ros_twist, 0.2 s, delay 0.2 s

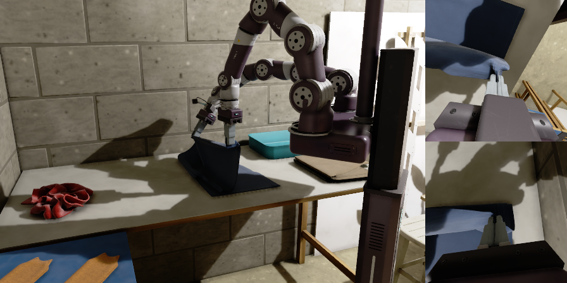R 689 -98 930, 29 50 -81, 87 -50 1, 5. L 370 139 998, -1 0 -100, -86 50 0, 4. Base. Camera -250 1231 1342, 52 -81 -27, -85 -53 -2

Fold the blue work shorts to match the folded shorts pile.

right_twist: {linear: {x: -0.020, y: -0.021, z: -0.022}, angular: {x: 0.09, y: -0.06, z: -0.03}}
right_gripper: {position: 0.000}
left_twist: {linear: {x: -0.035, y: -0.047, z: -0.036}, angular: {x: 0.16, y: -0.09, z: -0.03}}
left_gripper: {position: 0.000}
cmd_vel: {linear: {x: 0.000, y: 0.000}, angular: {z: 0.00}}
